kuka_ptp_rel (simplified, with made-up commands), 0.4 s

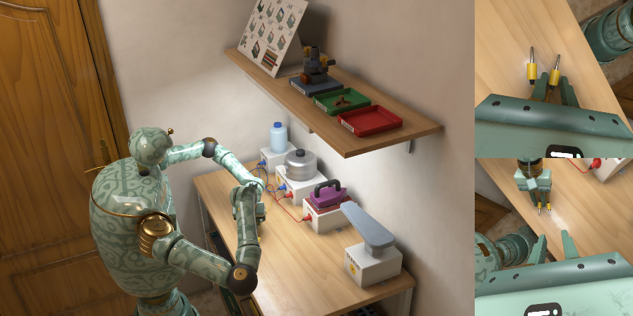R joints 80 48 -61 129 -126 100 -23, 411 -111 1086, 21 42 -88, 93 -37 5, 30. L joints 87 27 -106 90 -91 71 -93, 428 53 875, -27 -35 -90, -80 60 1, 26. Torso joints 343. Base. Camera 123 -1395 2166, 17 84 -52, 96 -25 -9

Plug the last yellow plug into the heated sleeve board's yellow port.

R: PTP_REL {A1 -0.03, A2 -0.40, A3 -0.25, A4 0.29, A5 -1.18, A6 0.23, A7 1.94}
L: PTP_REL {A1 0.65, A2 0.33, A3 0.18, A4 0.43, A5 0.22, A6 0.57, A7 -0.07}
L: GRIP(0.5)
